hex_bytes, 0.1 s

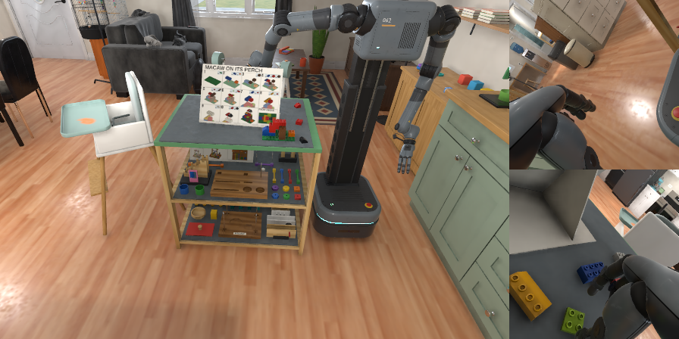R -66 661 1708, 1 100 0, -94 1 -35, 29, tips 17 15 124, 26 78 125, 6 44 75, -13 40 66. L 904 985 1413, 14 97 -20, 53 9 84, 96, tips 17 13 122, 29 -106 123, 6 -107 125, -18 -107 121. Base. Camera 1520, 1 59 81, 100 -2 0

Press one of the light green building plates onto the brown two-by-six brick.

8008008007FE7F67B8B36800800800800800800800800800800800800800800800800800800000800800800800800800800800800800800800800800800
